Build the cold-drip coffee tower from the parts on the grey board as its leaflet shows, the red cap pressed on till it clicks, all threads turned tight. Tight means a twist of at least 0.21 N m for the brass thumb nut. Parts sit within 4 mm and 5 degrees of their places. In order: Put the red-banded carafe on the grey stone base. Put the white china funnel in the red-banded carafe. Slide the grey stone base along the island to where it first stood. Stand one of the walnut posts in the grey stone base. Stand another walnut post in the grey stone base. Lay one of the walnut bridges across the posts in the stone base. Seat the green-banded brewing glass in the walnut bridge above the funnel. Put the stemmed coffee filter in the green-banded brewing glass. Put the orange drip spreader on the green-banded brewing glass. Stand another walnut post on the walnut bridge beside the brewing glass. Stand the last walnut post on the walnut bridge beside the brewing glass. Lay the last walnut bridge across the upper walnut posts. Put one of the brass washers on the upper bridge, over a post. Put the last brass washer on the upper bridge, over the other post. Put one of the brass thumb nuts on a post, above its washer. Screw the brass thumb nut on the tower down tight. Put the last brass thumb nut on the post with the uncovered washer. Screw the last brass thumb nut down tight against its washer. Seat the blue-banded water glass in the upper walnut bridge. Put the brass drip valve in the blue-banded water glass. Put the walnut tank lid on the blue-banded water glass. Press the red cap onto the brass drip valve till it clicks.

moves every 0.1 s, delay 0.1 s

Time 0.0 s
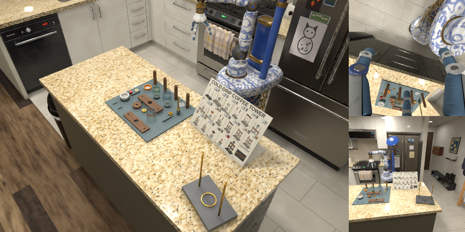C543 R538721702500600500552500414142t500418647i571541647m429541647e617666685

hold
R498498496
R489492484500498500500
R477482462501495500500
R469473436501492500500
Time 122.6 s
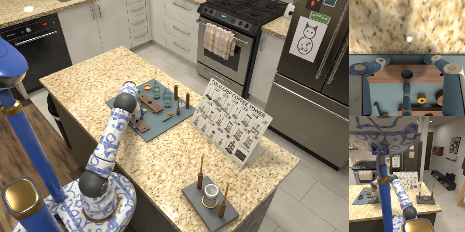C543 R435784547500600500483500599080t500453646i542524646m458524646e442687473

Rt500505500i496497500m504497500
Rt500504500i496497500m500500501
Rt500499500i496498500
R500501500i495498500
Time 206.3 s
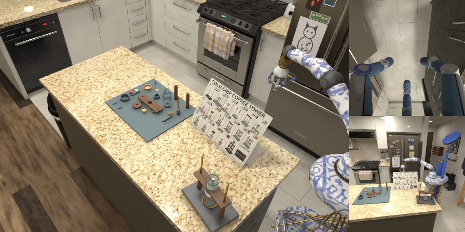C543 R651759601497599509401498485066t500459646i536520646m465521646e678692518

B490457560
B491460556
B492464551
B492467546
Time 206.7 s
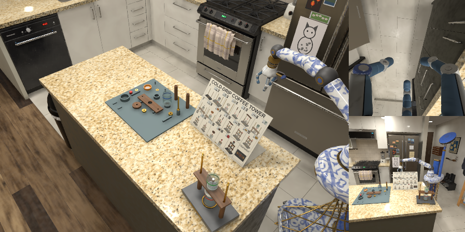C543 R634759603495600509405498468066t500459646i536520646m465521646e675692526

B493472539
B494477532
B495483524
B497488516
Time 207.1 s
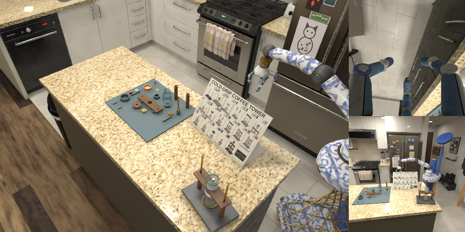C543 R623759602494600508410498457066t500459646i536520646m465521646e673692530

B498494509
B500496504
B502494503
B504489506
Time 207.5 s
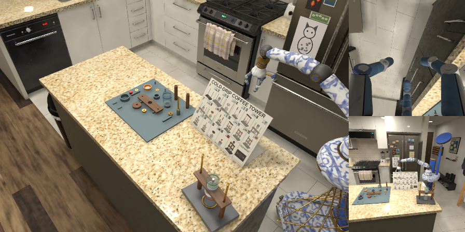C543 R619759602494600508411498454066t500459646i536520646m465521646e672692532

B506483510
B509477514
B511471517
B513466521
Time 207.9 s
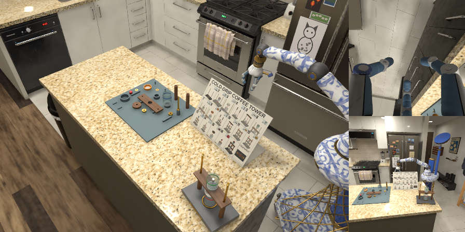C543 R614759605493599508412498452066t500459646i536520646m465521646e668692537

B515461524
B517456527
B519451530
B521446532
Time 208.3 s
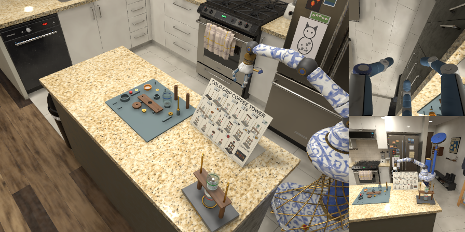C543 R599759613493599507416498446066t500459646i536520646m465521646e658692548

B522443534
B523440537
B524437539
B526434540
